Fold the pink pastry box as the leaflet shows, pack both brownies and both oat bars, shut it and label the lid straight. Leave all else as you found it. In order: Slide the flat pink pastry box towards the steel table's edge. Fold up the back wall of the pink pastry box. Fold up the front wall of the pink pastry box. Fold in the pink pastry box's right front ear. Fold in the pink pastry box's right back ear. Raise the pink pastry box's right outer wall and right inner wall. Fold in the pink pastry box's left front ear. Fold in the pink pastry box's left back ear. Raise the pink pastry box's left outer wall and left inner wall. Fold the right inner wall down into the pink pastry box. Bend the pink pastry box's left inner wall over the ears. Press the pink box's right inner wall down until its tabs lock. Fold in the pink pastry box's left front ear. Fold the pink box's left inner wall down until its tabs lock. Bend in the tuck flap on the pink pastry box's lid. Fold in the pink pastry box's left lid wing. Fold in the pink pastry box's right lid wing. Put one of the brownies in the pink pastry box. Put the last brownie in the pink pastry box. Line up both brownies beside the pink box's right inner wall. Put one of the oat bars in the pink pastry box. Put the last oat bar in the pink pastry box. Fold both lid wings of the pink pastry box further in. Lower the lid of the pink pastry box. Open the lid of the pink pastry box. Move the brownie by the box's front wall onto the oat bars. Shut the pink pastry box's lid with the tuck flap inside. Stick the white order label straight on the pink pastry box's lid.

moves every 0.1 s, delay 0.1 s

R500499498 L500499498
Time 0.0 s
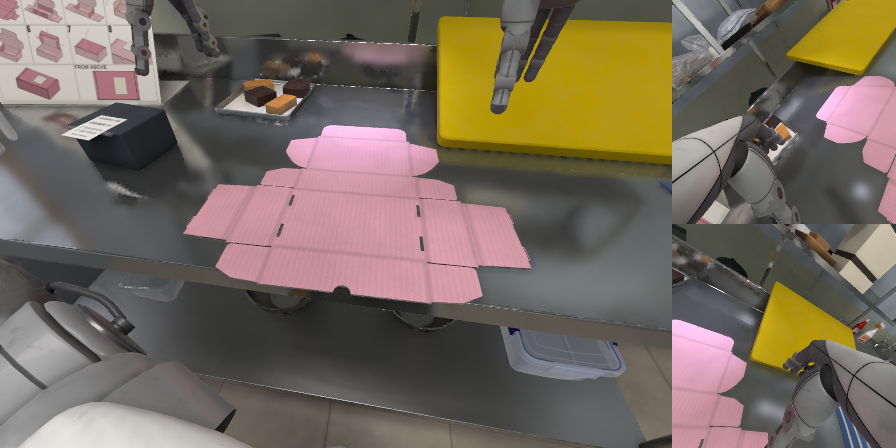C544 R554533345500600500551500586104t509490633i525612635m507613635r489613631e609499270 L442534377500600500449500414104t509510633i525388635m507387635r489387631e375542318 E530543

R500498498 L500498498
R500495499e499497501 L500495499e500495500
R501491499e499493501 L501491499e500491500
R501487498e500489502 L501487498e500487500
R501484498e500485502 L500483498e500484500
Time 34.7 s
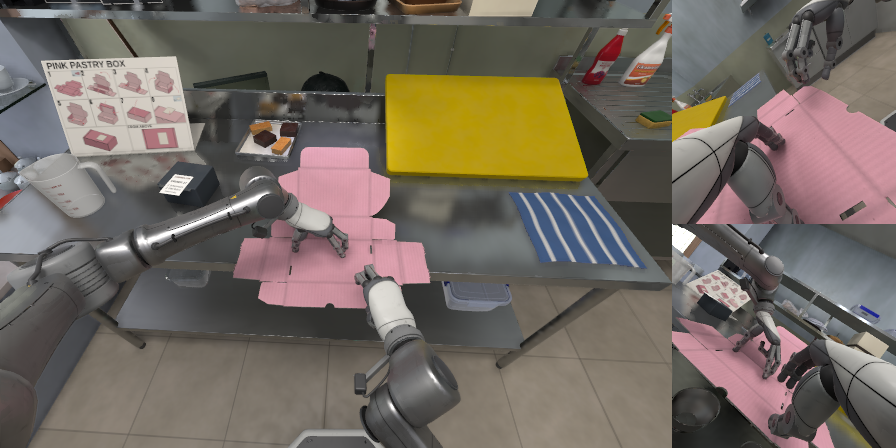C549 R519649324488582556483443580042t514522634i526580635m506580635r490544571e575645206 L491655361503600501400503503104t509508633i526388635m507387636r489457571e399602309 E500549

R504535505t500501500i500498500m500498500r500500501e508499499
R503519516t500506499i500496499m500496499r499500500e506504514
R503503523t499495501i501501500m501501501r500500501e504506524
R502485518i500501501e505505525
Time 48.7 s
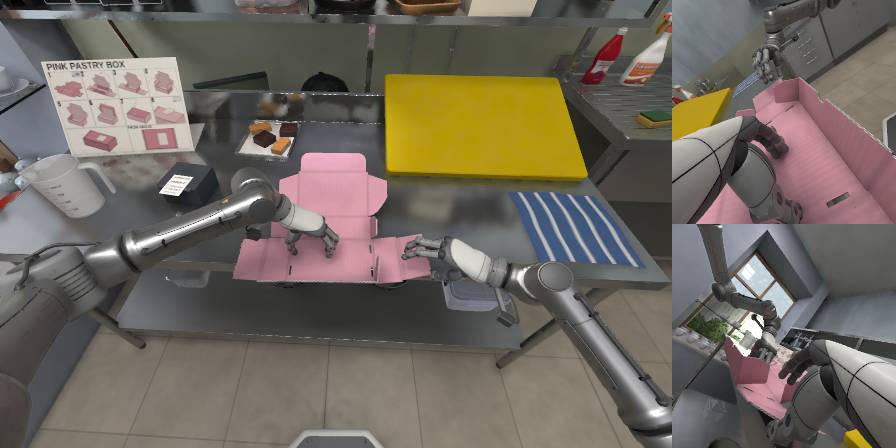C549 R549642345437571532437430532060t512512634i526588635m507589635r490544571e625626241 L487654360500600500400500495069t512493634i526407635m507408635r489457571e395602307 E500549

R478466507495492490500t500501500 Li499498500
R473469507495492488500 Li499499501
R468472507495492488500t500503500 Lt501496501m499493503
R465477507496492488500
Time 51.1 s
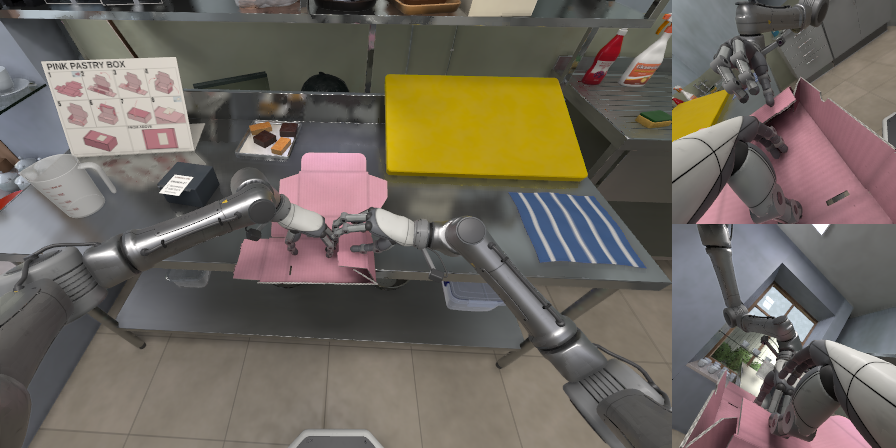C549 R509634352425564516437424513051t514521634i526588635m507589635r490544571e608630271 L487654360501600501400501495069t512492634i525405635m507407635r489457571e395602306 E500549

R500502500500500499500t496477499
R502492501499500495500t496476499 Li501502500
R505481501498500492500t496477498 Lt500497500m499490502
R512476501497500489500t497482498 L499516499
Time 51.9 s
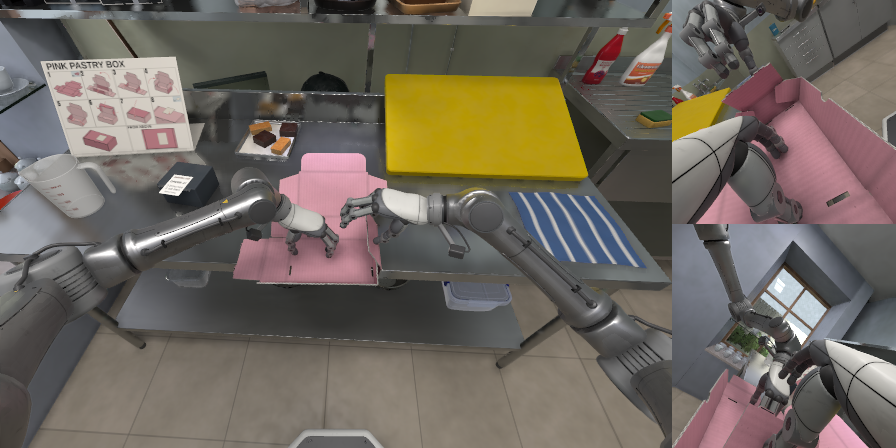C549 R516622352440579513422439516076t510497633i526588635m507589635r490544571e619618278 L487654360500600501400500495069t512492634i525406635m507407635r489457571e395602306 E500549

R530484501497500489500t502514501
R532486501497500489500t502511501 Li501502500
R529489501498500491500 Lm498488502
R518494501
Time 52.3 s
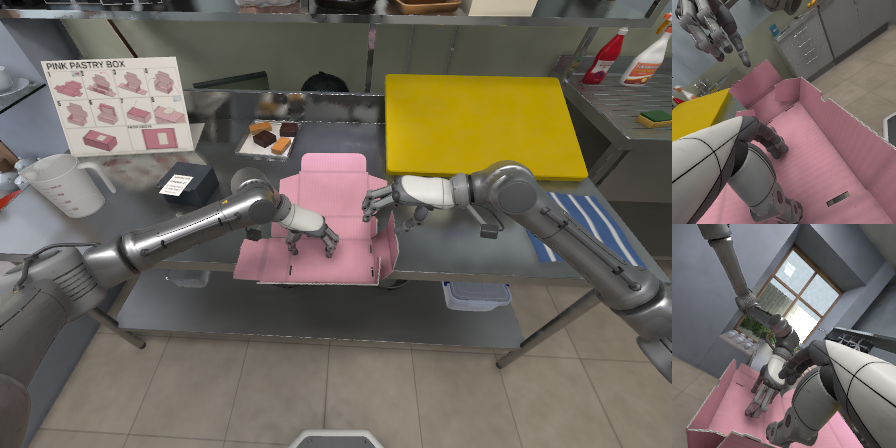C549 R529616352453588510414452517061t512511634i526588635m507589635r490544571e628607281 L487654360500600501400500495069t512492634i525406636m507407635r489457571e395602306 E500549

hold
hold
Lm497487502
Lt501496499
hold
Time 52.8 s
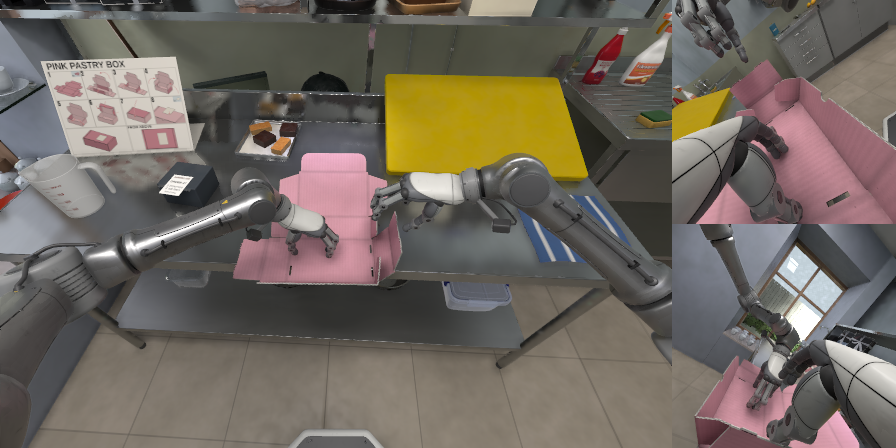C549 R532615352455589509413454518059t512513634i526588635m507589635r490544571e631604280 L487654360500600501400500495069t512492634i525406635m507407635r489457571e395602306 E500549

R499501501
hold
hold
R519509498500498501500t500499500i500502500m500502500 Lt501496501m499494503
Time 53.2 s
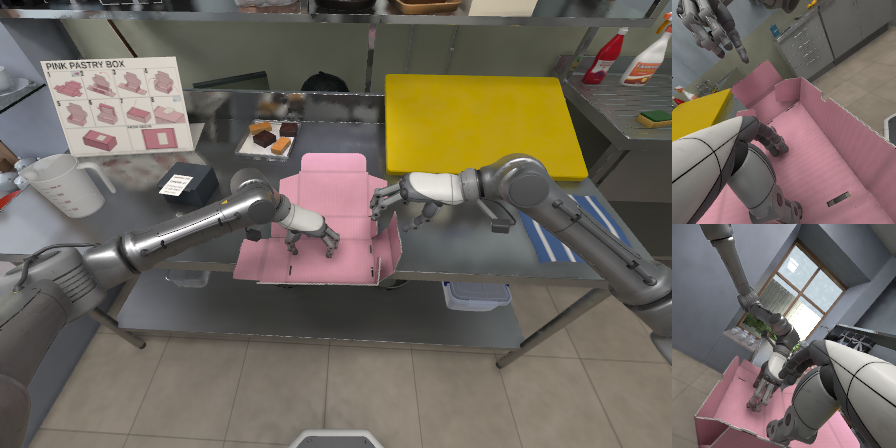C549 R532615352455589509413454518059t512513634i526588635m507589635r490544571e630604280 L487654360501600501400501495072t512492633i526407635m506401635r489457571e395603306 E500549

R538518495500496502500t499496500i500505500m500505500 Lm499495503
R548524493500496503500 Lm499496503
R545525494500496503500 Lm499497503
R533530496500496503500 Li500501500m500497503
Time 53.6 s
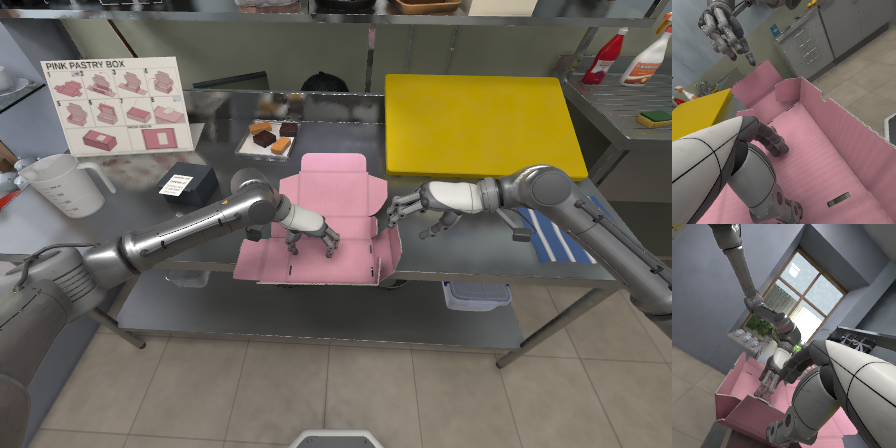C549 R546622349452587508414451514067t512509634i526593635m507593635r490544571e635604270 L487654360501600501400501495072t512493634i526407636m506402635r489457571e394603306 E500549

R518533498500497503500 Lt501495501m500498503
R502533499500499502500
R490526500 Lt501494501m500499503
R476515501500500499500 Lt501494500i500499500m500500502
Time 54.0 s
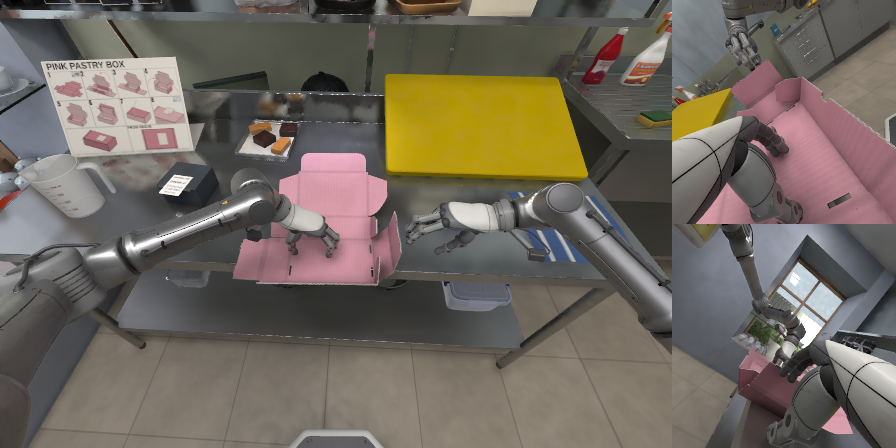C549 R552633348448585507415448511068t512509634i526593635m507593635r490544571e634609266 L487654360501600502400501495071t511493634i526408635m506403636r489457571e394603306 E500549

R467505501500500497500
R464499501500500496500 Lm500501502
R465498501499500494500 Li499498500m501502503
R466499501499500492500 Lt501493500m501503503
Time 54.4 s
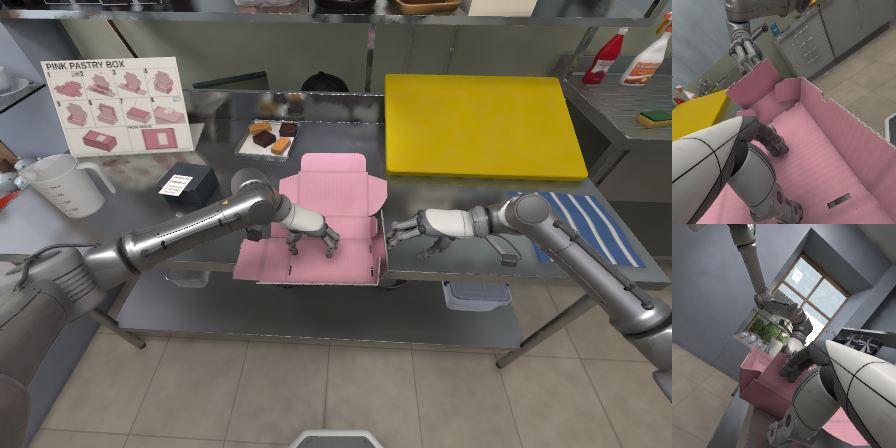C549 R539637349452587506413451511068t512509634i526593635m507593635r490544571e628612272 L487654360501600501400501495072t511493634i526408635m506402635r489457571e395603306 E500549

R468502501499500489500 Lm501504502
R472507500498500486500 L497516498
R477512500498500483500i499501500 Lm500505502
R483518500498500482500
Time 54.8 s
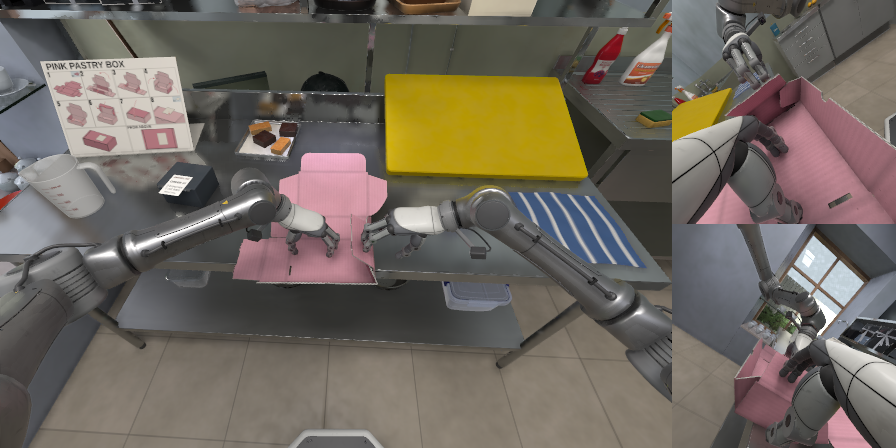C549 R528639349467594503406467512068t512509634i526593635m507593635r490544571e623611283 L487654360501600502400501495072t512493634i525407635m507403635r489457571e394603306 E500549

R488520501499500483500i500501500 Lt501493500m500506502
R494516501499500488500 Li500499500m500507502
R499515500499500494500 Lt501494500m500509502
R505506500499501502500i500501501 Lm500510501
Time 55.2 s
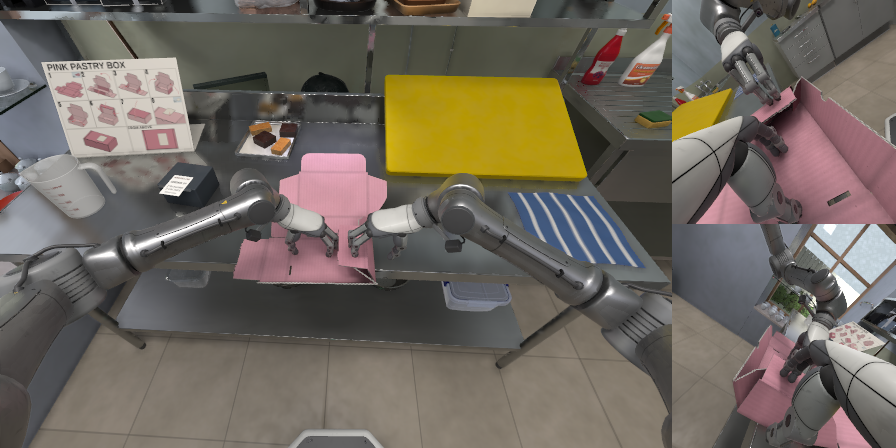C549 R524641350483598503402482512068t512509634i525593635m507593634r490544571e620609289 L487655361501600502400502495071t512491634i525406635m507401636r489457571e395603307 E500549

R511494500500501508500 Li500501500m500511501
R516481500501500510500 Lm500511500
R520471500502500509500m500500501 Lm500511501
R520466499501500506500
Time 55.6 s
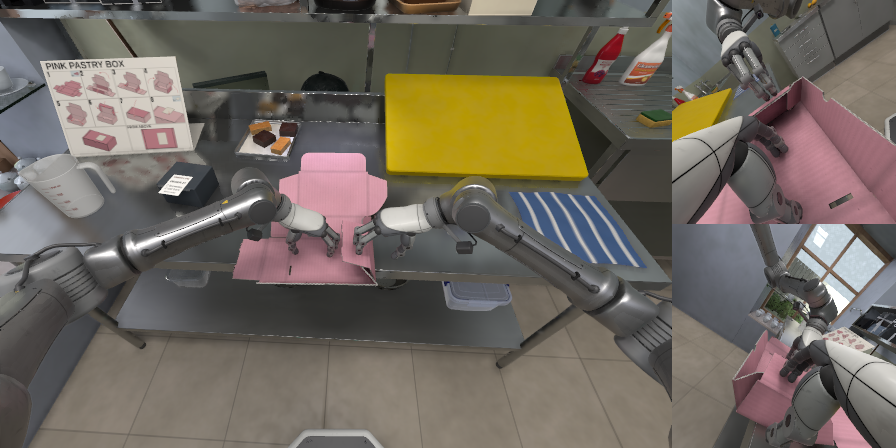C549 R528638349472596503405472512069t512509634i525594636m507594635r490544571e624609284 L487654360501600502400501495071t512492634i525406635m507404635r489457571e394603306 E500549

R518463500500500504500 Lm499511501
R509457500m500499499
R500456500 Li501500500
R496470500 Lm500512501
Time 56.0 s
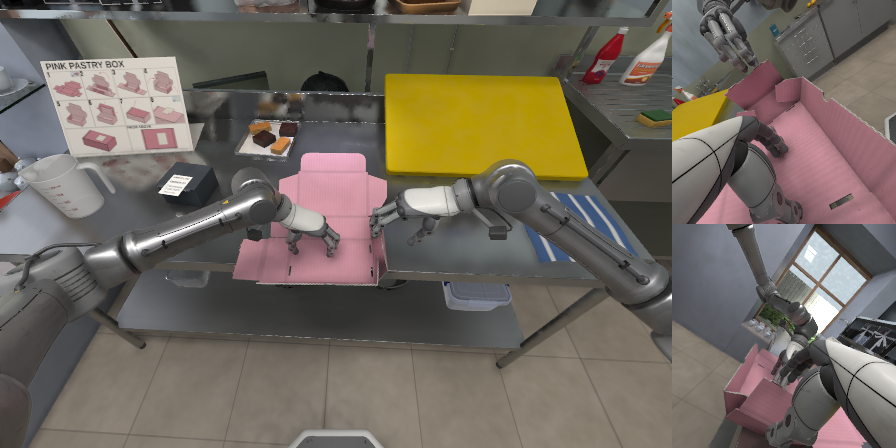C549 R534623348466594505407465512069t512509634i525594636m507594636r490544571e630602282 L487654360501600502400501495071t512492634i525407635m507404635r489457571e394603306 E500549

hold
hold
Lt501492501m499513501
Li501499501
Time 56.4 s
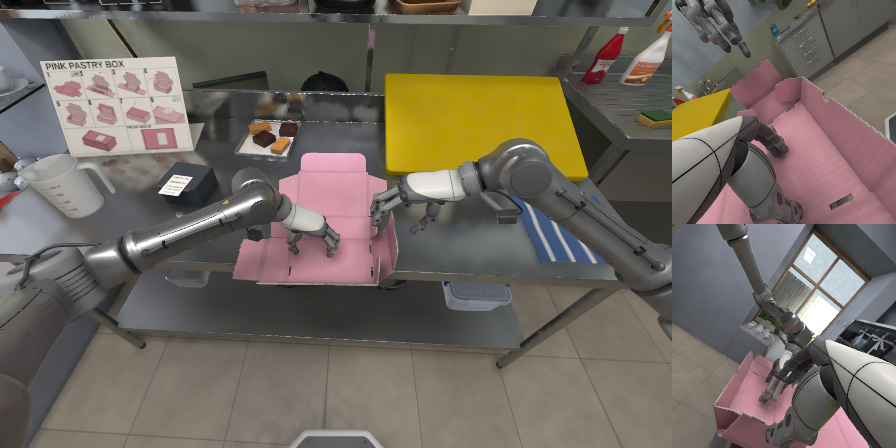C549 R533615348466594504407466512069t512509634i525594636m507593635r490544571e631598284 L487654360500600502400501495070t512492634i526407635m507404635r489457571e394603306 E500549

Lm499513501
hold
R498499500 Lm499514500
Li501499500
Lt501493500
hold
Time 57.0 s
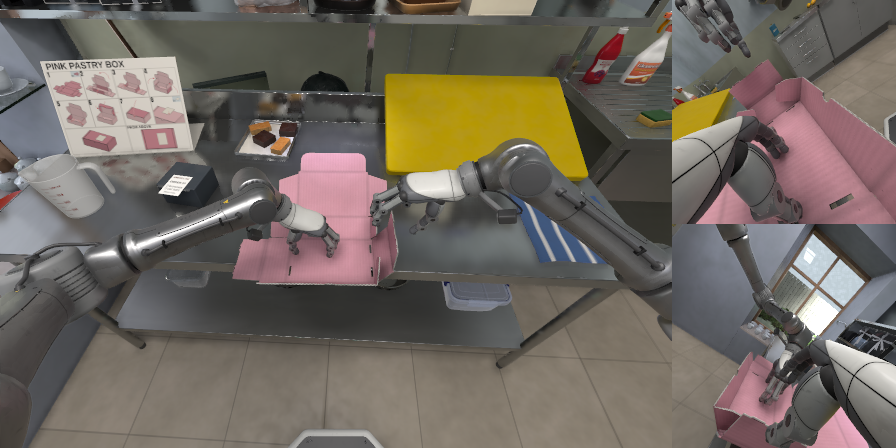C549 R533615348466594504407466512069t512509634i525594636m507593635r490544571e631598284 L487654360500600501400501495067t512491634i526406636m506409635r489457571e395602306 E500549

Li500499499
R487501504500501496500 L496513497m500508500
R467501511498503488500 L496507497m500507501
R462501513498503486500 L495500497m501506501
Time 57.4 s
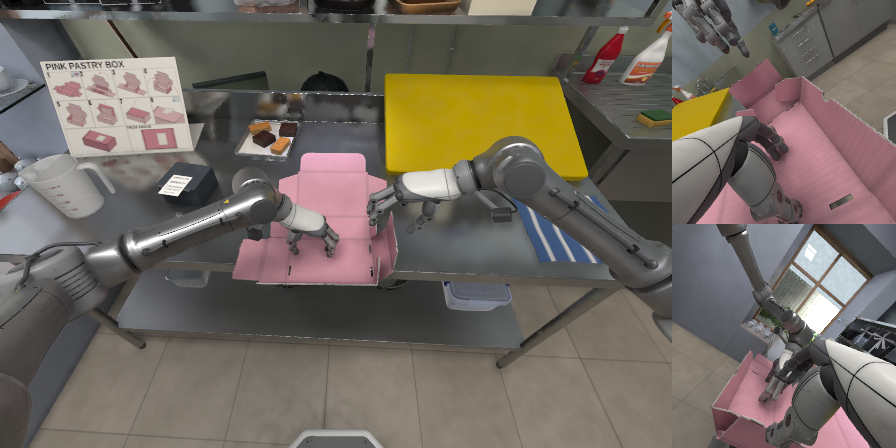C549 R530615349470595504406469513069t512509634i525594636m507593635r490544571e630598286 L487654360499600501400500495065t512490634i526406635m506410635r489457571e394602306 E500549

R476499507 L495494498t500498500i500500501m501505501
R493498499501501498500 L497492497t499504499m501503500
R501498496 L501492497t499506499i500501500m500497500
Lt499505500m500493500
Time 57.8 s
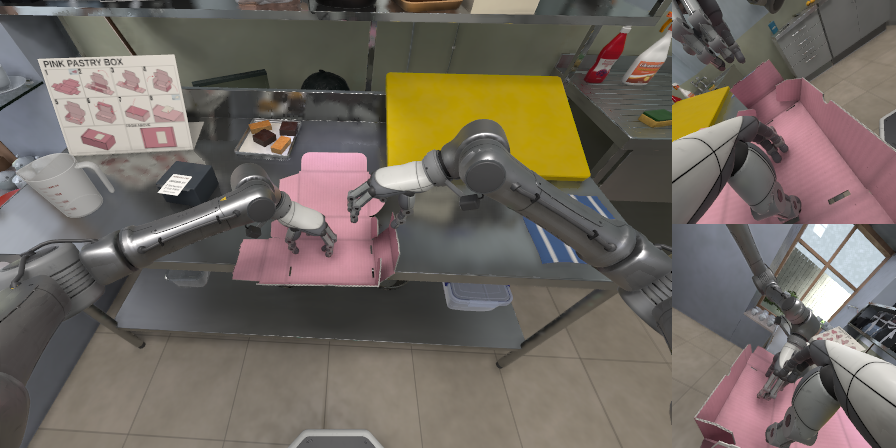C549 R523615351480598503403479516069t512509634i525594636m507593635r490544571e624596295 L487652358498600500400498495063t512489634i526406636m507414636r489457571e394600305 E500549

Lm500493500
hold
hold
hold
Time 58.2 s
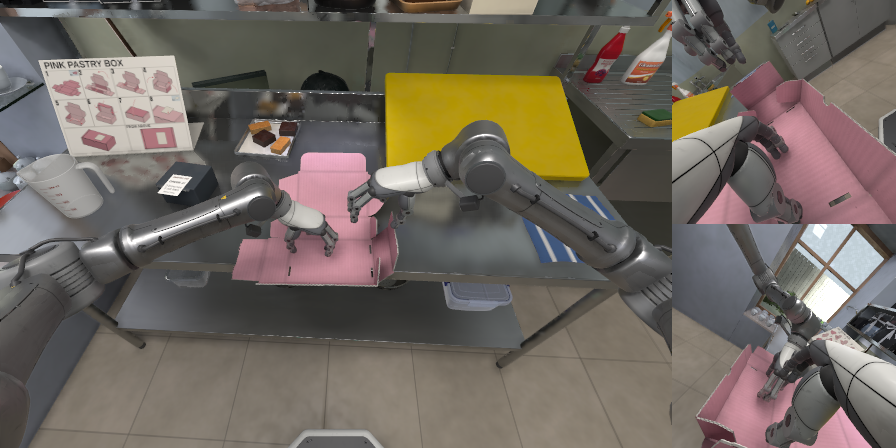C549 R523615351479598504403479516069t512509634i525594636m507593635r490544571e623596295 L486652359497600500400497495069t512492634i526406635m507407636r489457571e394600306 E500549

R500499497 L499499497
hold
hold
hold
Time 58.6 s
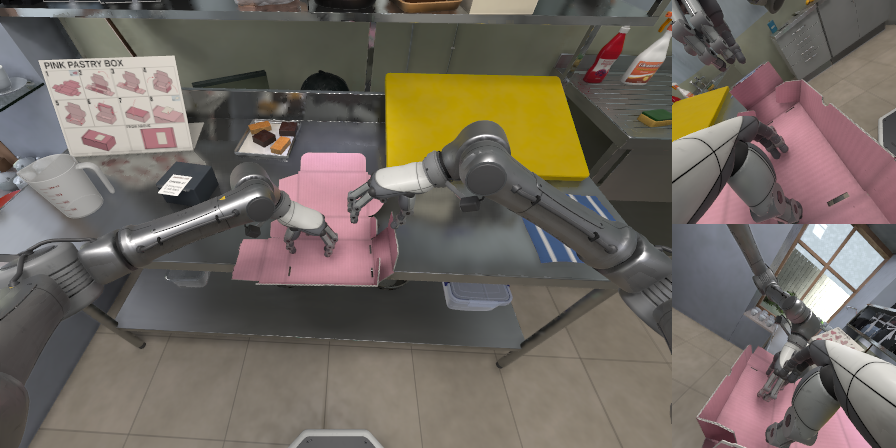C549 R523615351479598504404479516069t512509634i525594636m507593635r490544571e623596295 L486652358497600500400497495069t512492634i526406635m507407636r489457571e394600305 E500549

L499489499t500499500i500503501m500502500
L496478497500499499500t501495500i500506501m500505500
L484474493501494496500t501492500i500509500m500509500
R497500499500500499500 L471477487501489492500t502490500i500510500m500510500
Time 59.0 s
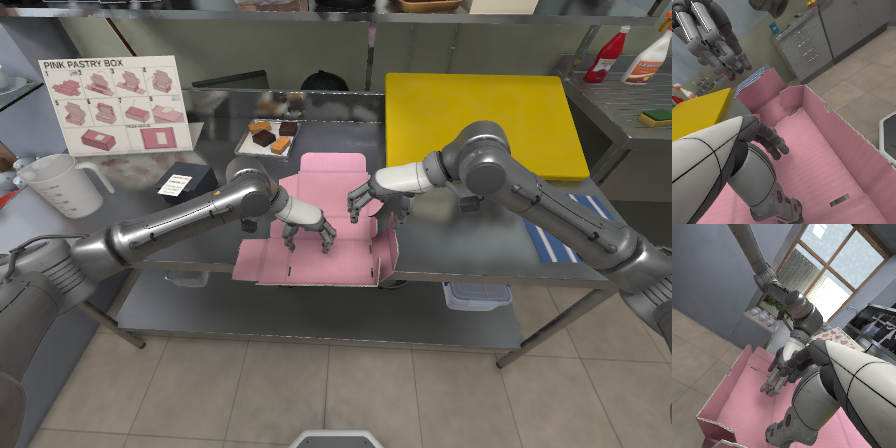C549 R523615351479598504404479516069t512509634i525594636m507593635r490544571e623596295 L484645357499600500400500492059t512487634i526412636m507412636r489457571e389598304 E500549

R481504502499501493500 L463480484502486490500t502490500i500505500m500506500
R466509506498503487500 L463482484502486490500t501497500i500505500m500505500
R463518508498503486500 L469487486502487492500t500497500i500504500
R470528508498502489500 L476491488502487493500t500498499i500503499m500503499
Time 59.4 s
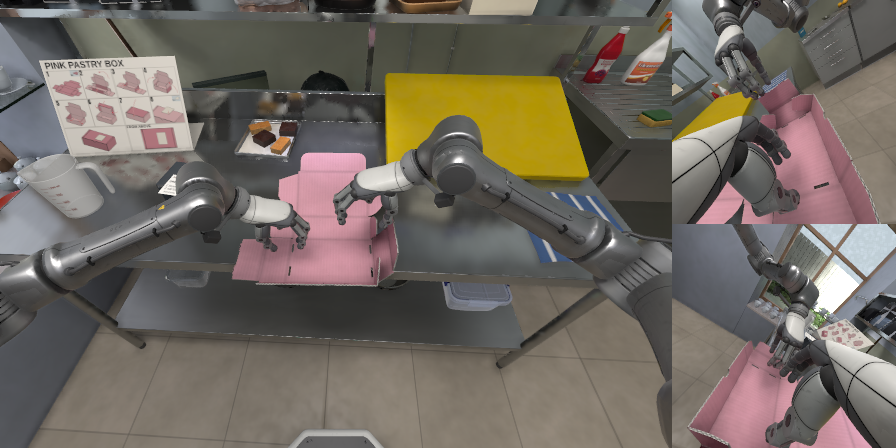C549 R515618353491600502402491518069t512509634i525594636m507593635r490544571e617596302 L472638353511599504404512475044t514480634i526419636m507420636r489457571e377598292 E500549

R482539507 L483494487502485494500t501489498i499506499m500506498r500499498
R490546506 L486495485503483495500t500499500i500500499m500501500r501500500
R495548504 L488497483504480495500t500497500i500502500m500502500
R497546502 L489498482504477495500t499504501i501497501m500497501r500500501
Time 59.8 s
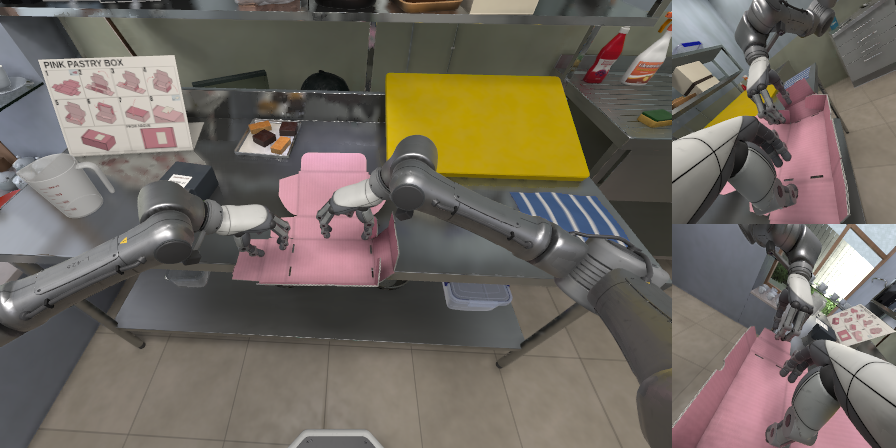C549 R508637356498600500402498519069t512509634i525594636m507593635r490544571e605603306 L464635347518598512415522452035t515474634i525423635m507423635r490457571e368602272 E500549

R499541501 L490499483504478496500
R500536500501500499500 L492500484504479496500
R501529500500500498500 L492501484504478496500
R501523499500500498500 L492502482504477496500
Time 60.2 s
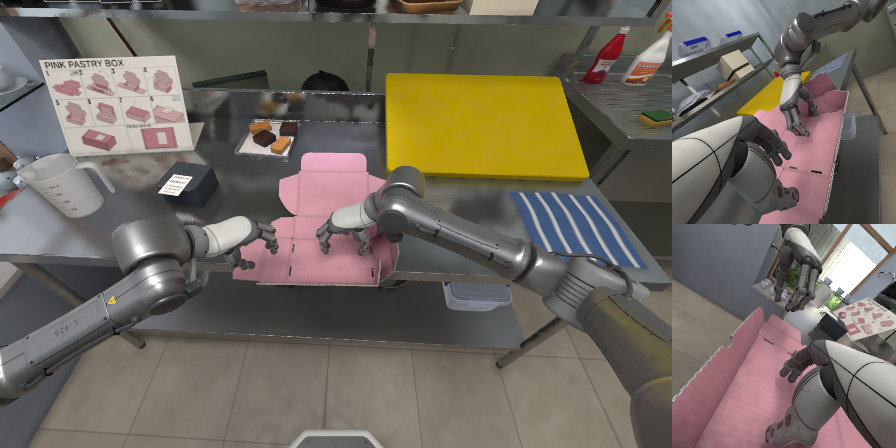C549 R507651357499600500402499519069t512509634i525594636m507593635r490544571e604608303 L461635342519596522432529433039t514477634i526421636m507421635r489456571e370612259 E500549

R500518499500500498500 L492503482504477497500
R501515498500500497500 L494505484504478497500
R502516498m500502501 L496509488503480498500
L499513493502483499500
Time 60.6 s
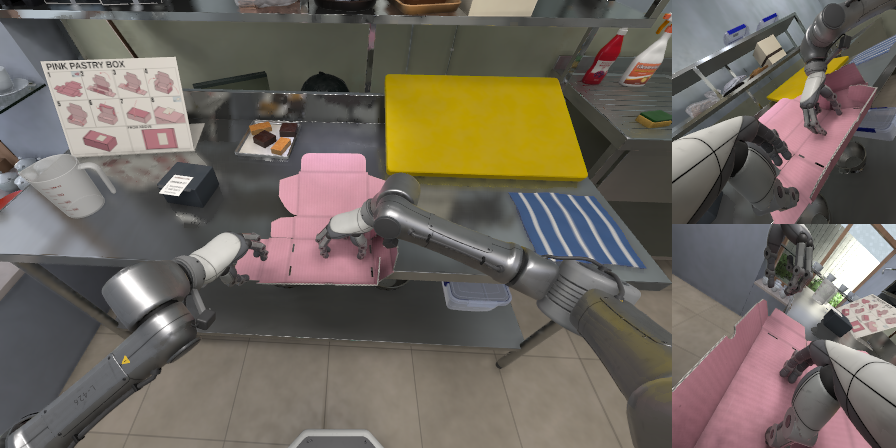C549 R507655359500600501402500519069t511507634i525593635m507592635r490544571e601610304 L457636337516593532458536417039t514477634i526421636m507421636r489456571e382629241 E500549

Rt500502499 L504519497501485500500
Rm500503501 L509524500500486500500
Ri501501501 L517523503500488500500
Ri501502501m500504502 L521519504500491500500
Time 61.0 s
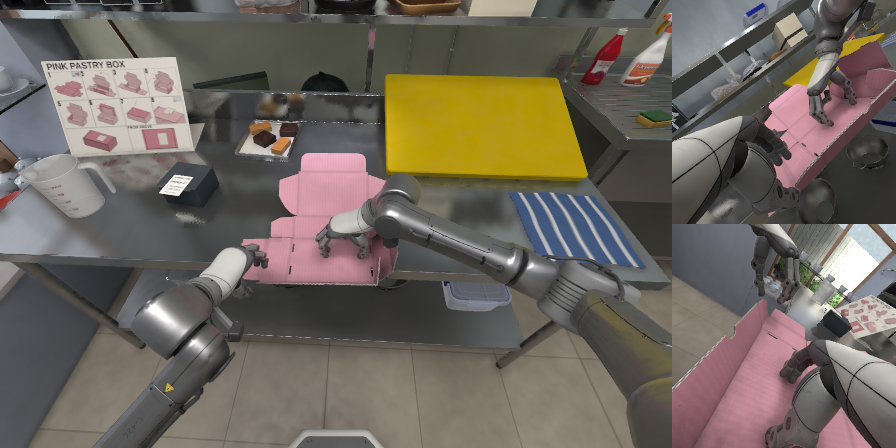C549 R507655359499600501402499519070t511507633i525593635m507592634r490544571e601610304 L460645336509593536478538410039t514477634i526421636m507421636r489456571e403642229 E500549

Rt500503501 L515511504
Rt500504501m500504502 L506504502
Rm500504502
hold
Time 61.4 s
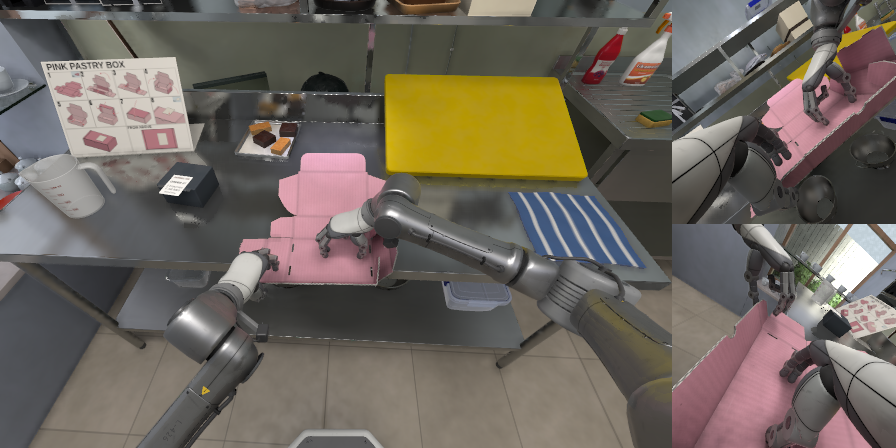C549 R507654359499600501402499519069t511507634i525593636m507592635r490544571e601610304 L463648337508593537482538409039t514477634i526421636m507421636r489456571e410644229 E500549

R501516498m500505501
hold
Rt501504500i501502500m500506501 L499500501
L499500502
Ri501502500m500506502
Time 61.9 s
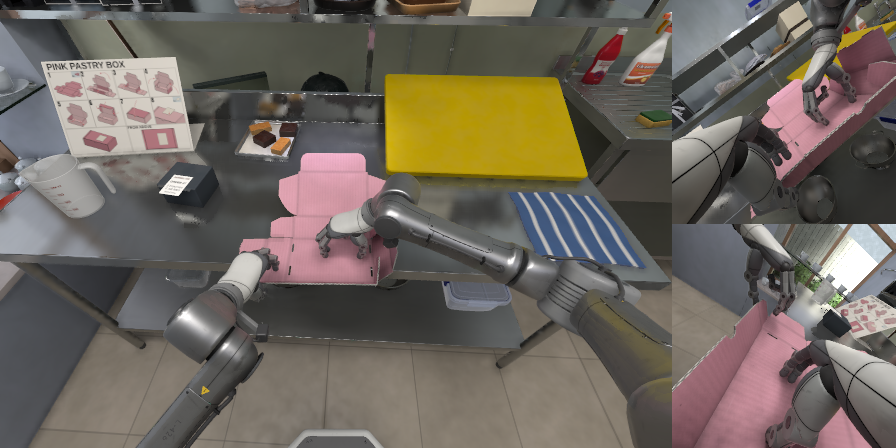C549 R507654359500600501402499520069t512507634i526593635m507593635r490544571e601610304 L463648337508593537482538409039t514477634i526421636m507421636r489456571e410644229 E500549

Rt501505501
Rm500507502
hold
L499501508498500501500
L499502521495500501500
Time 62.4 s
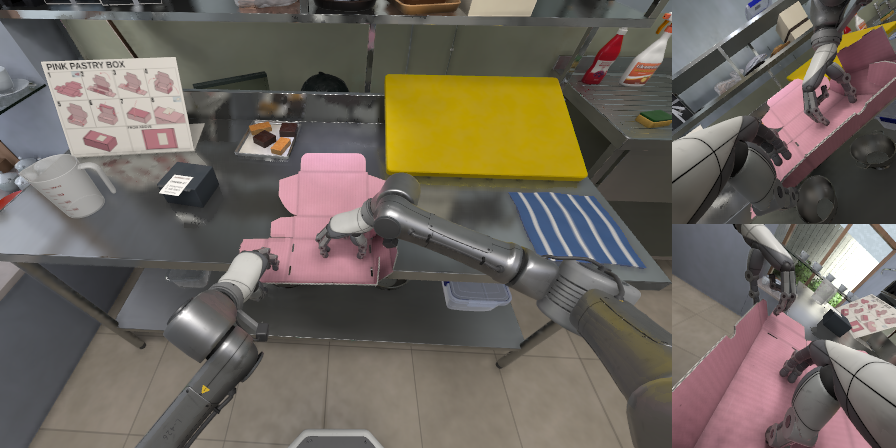C549 R507654359500600501402500520069t512508634i526593635m507593635r490544571e601610304 L463648337508593537482538409039t514477634i526421636m507421636r489456571e410644229 E500549

Rm500508502 L500500532491500502500
Rt501505500 L504495535488500502500
L511492532486499502500
L519493527486498502500
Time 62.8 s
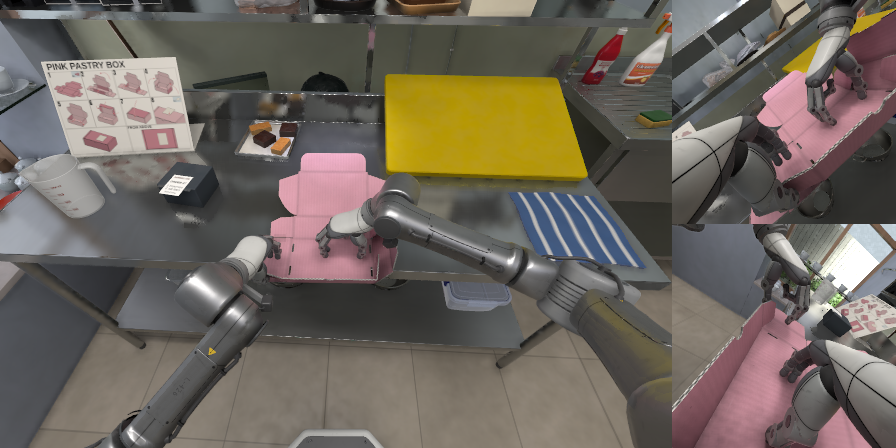C549 R507654359500600501402500520069t512508634i526594635m507593635r490544571e601610304 L464648347505596526481527406041t514479634i526421636m507421636r489456571e410644246 E500549

L523495520486495503500
Rm499509503 L524498512487492502500t501497500
L523502504489488501500e532498529
L522505498493485501500t501497500e523498520
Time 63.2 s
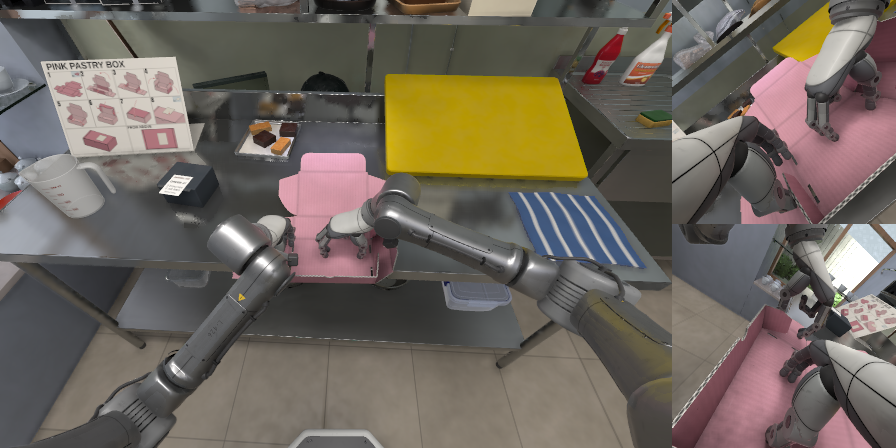C549 R507654358500600501402500520069t512508634i526594635m507593635r490544571e601610304 L473646354501600505489505401041t514478634i526421636m507421636r489456571e425643270 E500549

R501516498498500497500t501506500 L521509491496485501500e512498512
Ri501502501 L520512484498486500500e505500503
Rm499510503 L514511484500490500500e504502497
Ri500502501 L507506491500495500500e503502496
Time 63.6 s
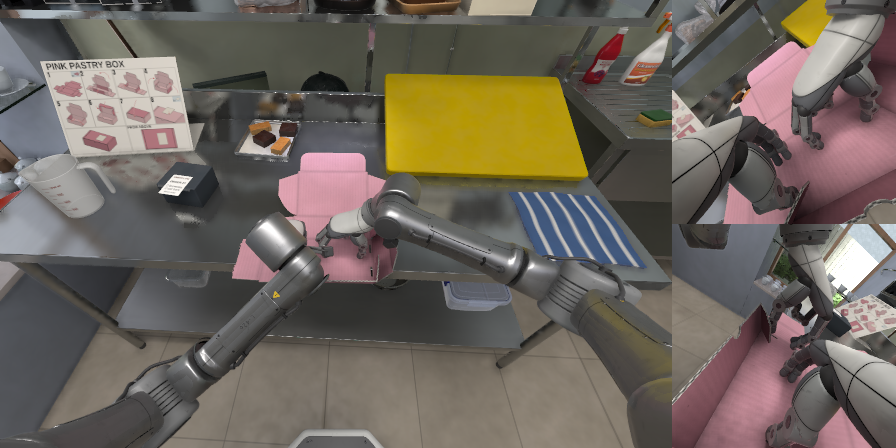C549 R507654358500600501402500520069t512508634i526594635m507593635r490544571e601610304 L481649351500600500507500400038t514475634i526421636m507421636r489456571e428642272 E500549

L497498501
L486489512t500501500
Ri500501500m499509502 L477484518500502500500t500502500
L474484519500504500500
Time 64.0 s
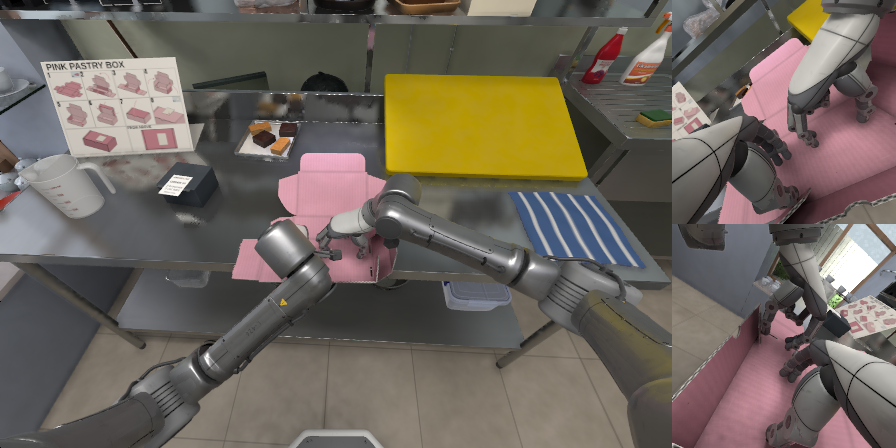C549 R507654359499600501402499519069t512509634i526594636m507594636r490544571e601610304 L481649350500600500511500401038t514475634i526421636m507421636r489456571e428642273 E500549

Ri500501499 L472487520500507500500
Rt501504500 L470490521500509500500
Ri501500499 L467489521500508500500
L465485521500505499500
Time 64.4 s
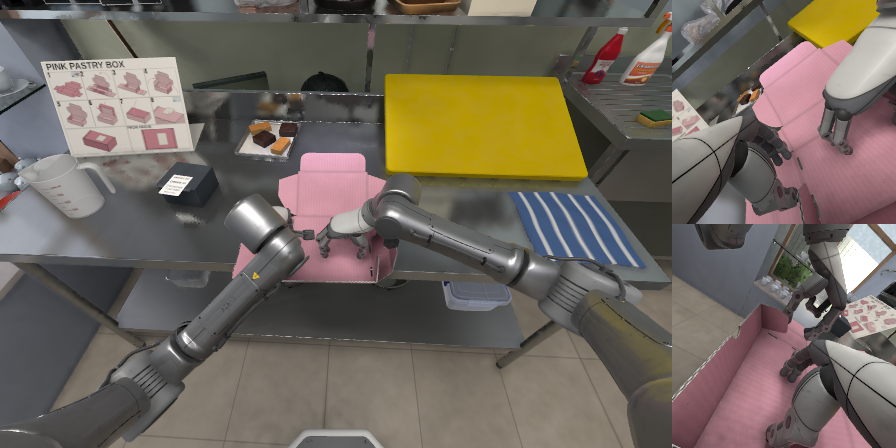C549 R507654358500600501402499519069t512508634i526594635m507594635r490544571e601610304 L470643358500600500502500400039t514477634i526421636m507421636r489456571e420638278 E500549

L468485525497505500500e477482519
Rt501505501 L472488533491507501500
Ri500500501m499510503 L476493539486508501500
L479498541485508501500
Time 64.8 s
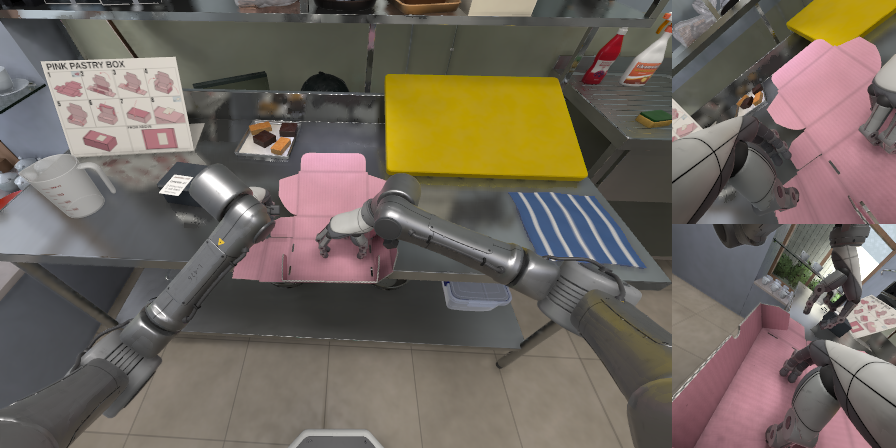C549 R507654359500600501402500519069t512508634i526594635m507593635r490544571e602610304 L458638369499600494493494400039t514477634i526421636m507421636r489456571e411630286 E500549

Rm498511503 L485509537488507501500
L492524532491504501500
L501534522494502501500
Rt501505500m499512502 L510534510497500501500
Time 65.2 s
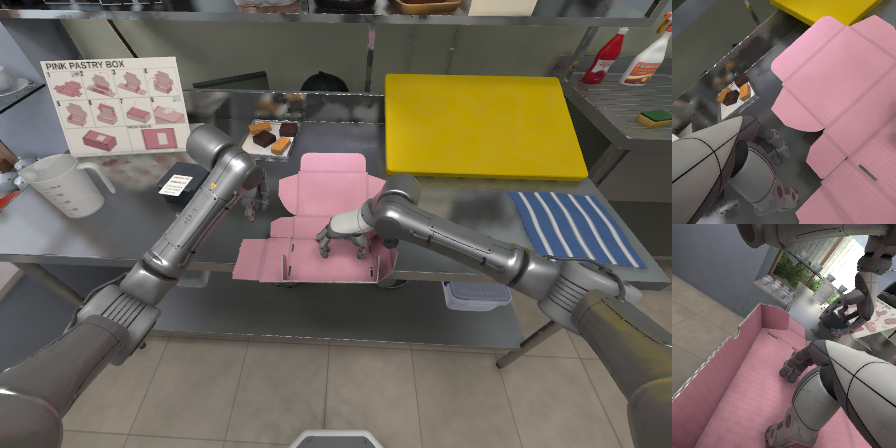C549 R507654358500600501402500519069t512508634i526594636m507593635r490544571e602610304 L451643384496597474484474405039t514477634i526421636m507421636r489456571e413620301 E500549

L515525495
L516513481
L512500473
Rt501505500i499499500 L508491471500500500500
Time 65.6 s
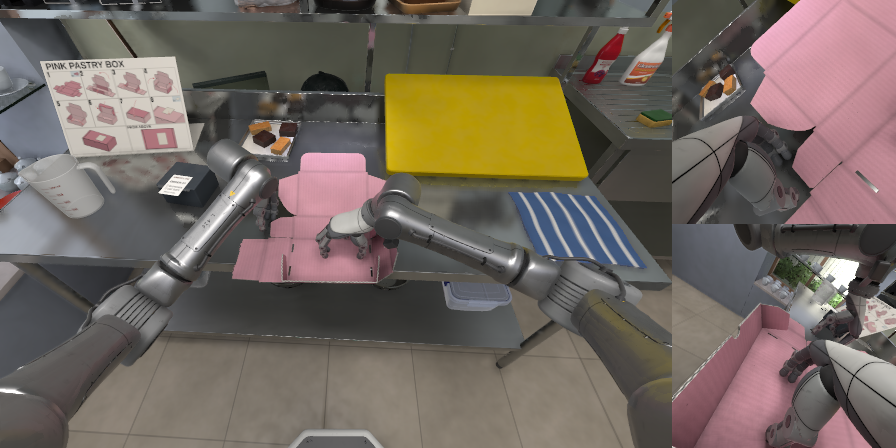C549 R507654358500600501402500519069t512508634i526594636m507593635r490544571e601610303 L456651382495596473484472405039t514477634i526421636m507421636r489456571e415623299 E500549

L508487472
L511487474
L519489479i500502499
Rm499513503 L527492487i500502499
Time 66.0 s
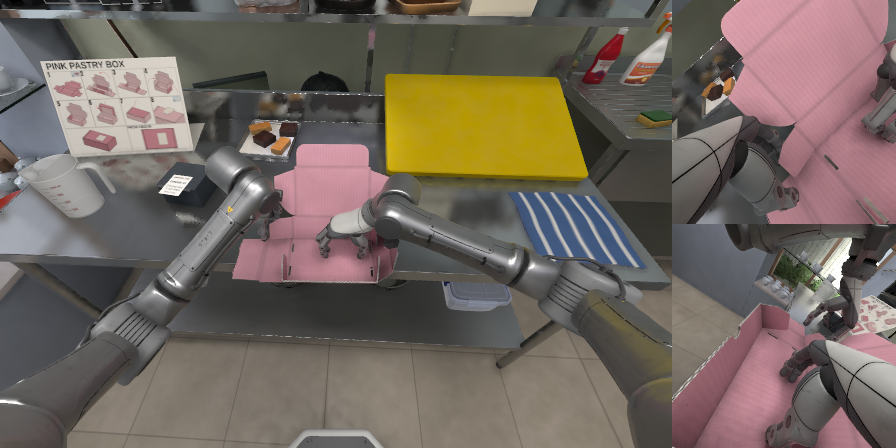C549 R507654358500600501402500519069t512508634i526594635m507593635r490544571e602610304 L460646371495596474485473405040t514477634i526420636m507421636r489456571e415627293 E500549

L532497494
L533501499
L532507503
L528513507
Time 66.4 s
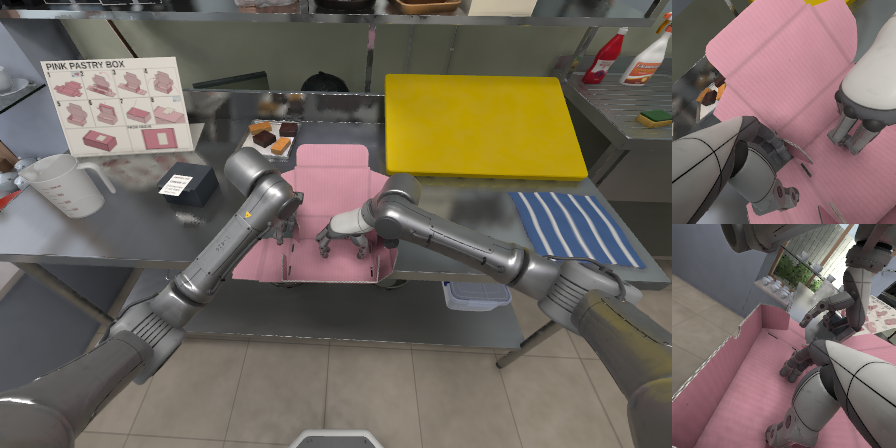C549 R507654358500600501402499519069t512508634i526594635m507593635r490544571e601610304 L473644367495596473485473405039t514477634i525422635m507421636r489456571e424628296 E500549

Ri500498500 L520514508
L510508505i500499501
Rm499513502
hold
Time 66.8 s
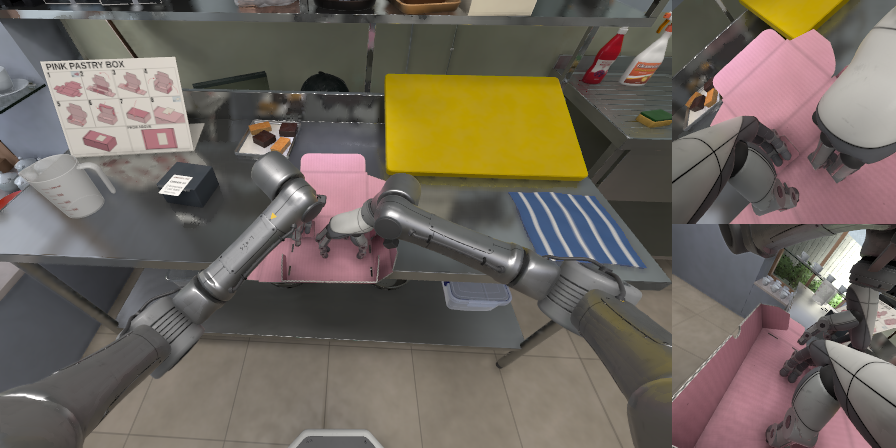C549 R507654358500600501402499519069t512508634i526594635m507593635r490544571e601610304 L480648369495596473485472405039t514477634i526422635m507422635r489456571e428628297 E500549

Ri499498500
Rm499514502
Ri499497500
hold
Rm500514503
L498502500
Li500499499
hold
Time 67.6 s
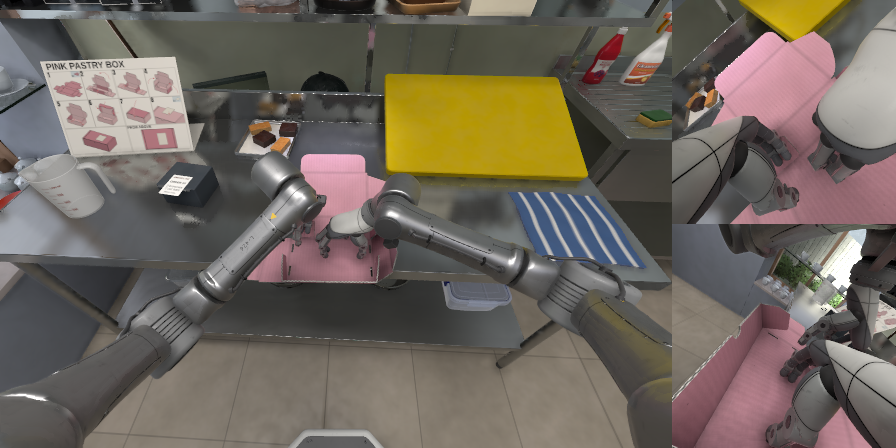C549 R507654358500600501402500519069t512508634i525594635m507594635r490544571e601610304 L480648369495596473484473405039t514477634i525422636m507421635r489456571e428628297 E500549

hold
Ri500497501 Li500500501
L498500500
L490494497
Rt501504500i500497500 L482488493
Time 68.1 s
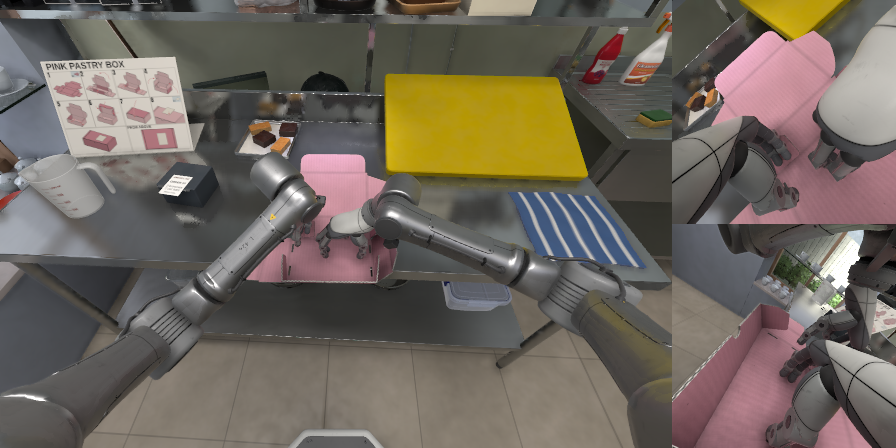C549 R507654358499600501402499519069t512509634i525594636m507594635r490544571e601610303 L480648369495596473484473405039t514477634i525421636m507421635r489456571e427628297 E500549

L477484489
L478484487
Rm499515502 L480484485
L483485485
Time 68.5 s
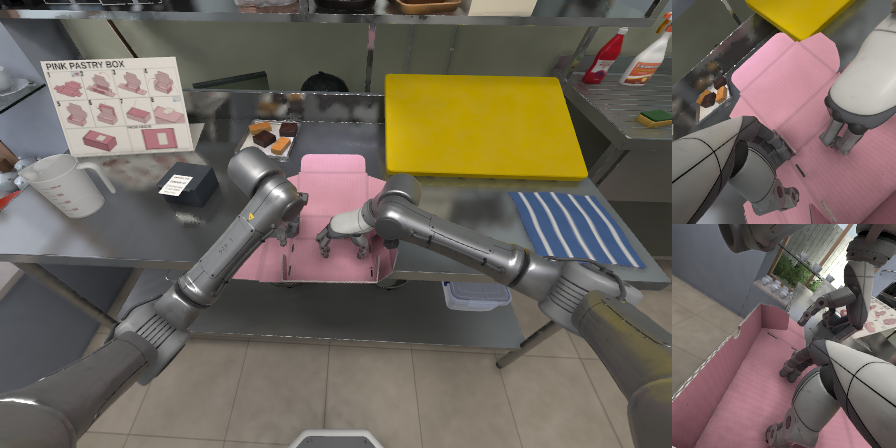C549 R507654358499600501402499520069t512508634i525593636m507593635r490544571e602610303 L471640363496596473484473405039t514477634i525422636m507421636r489456571e421629294 E500549

L489491490
L495497496
hold
hold
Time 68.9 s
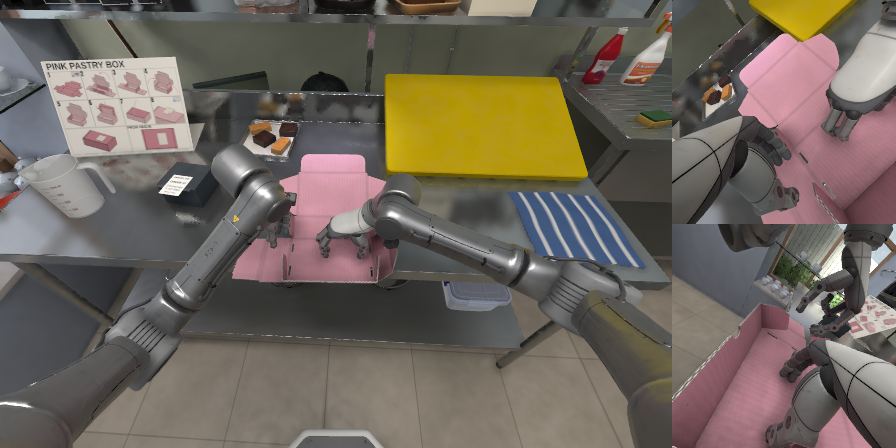C549 R507654358499600501402499520069t512508634i525593636m507593635r490544571e602610303 L468638360495596473484473405039t514477634i525421636m507421636r489456571e419629293 E500549

Rt501504501
hold
L498501500501502499500t500502500i500498500m500499500
Rm499516502 L494501498504507497500t499505500i500495500m500495500
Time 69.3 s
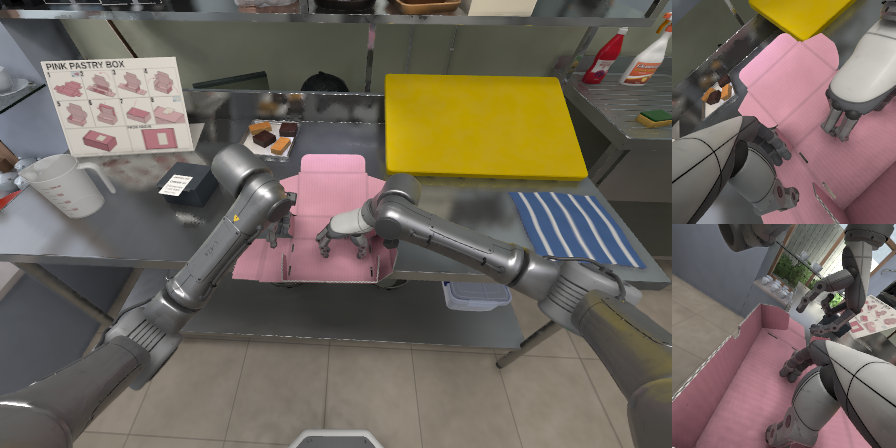C549 R507654358500600501402500520069t512508634i525593636m507593635r490544571e601610304 L468638360495596473483473405040t514477634i525421636m507421636r489456571e419629292 E500549

L490501495507512494500t499508500i500492500m500492500
Ri500498500m498516502 L487501493508514492500t499508500i500492500m500492500
L486501493509515492500
L486501493509514493500
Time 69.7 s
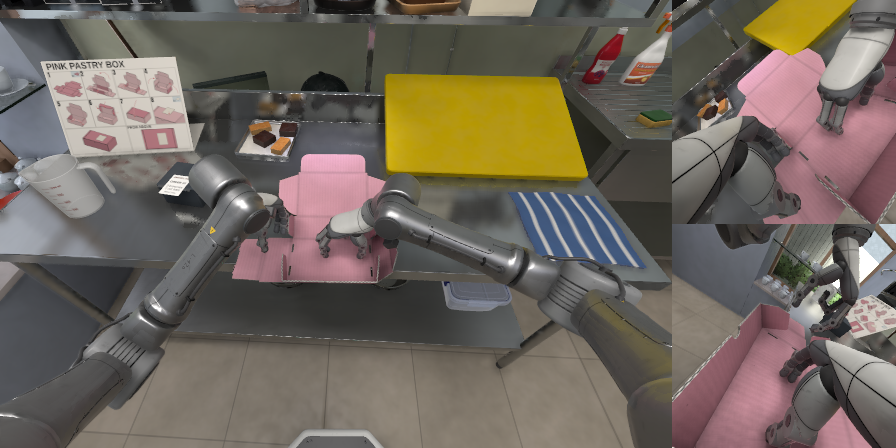C549 R507654358500600501402500519069t512508634i525593635m507593635r490544571e601610304 L464638358500599483467484407057t513485634i525412636m507412636r489456571e412631287 E500549

Rt501504500 L487502492509515493500
L486502492509515492500
L486502492509515492500
L486501492509514492500
